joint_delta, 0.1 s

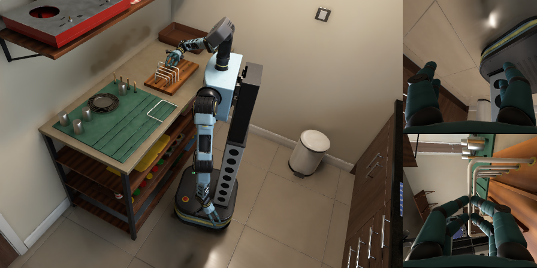R joints 53 67 -85 42 -3 99 -123, 444 -420 969, 21 96 -17, -3 -17 -98, 0, tips 19 -8 131, 19 9 131, -19 8 131, -19 -8 130. L joints -12 33 -76 43 -122 17 -21, -63 328 481, -31 -5 -95, 70 -68 -19, 112, tips 19 66 131, 19 -66 131, -19 -66 131, -19 66 131. Torso joints 746. Base. Camera -60 1267 2128, 9 -69 -72, -97 -23 10

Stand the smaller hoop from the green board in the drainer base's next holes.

R491491501487503504487499t500511495i500482490m500483491r500516492 B500500500
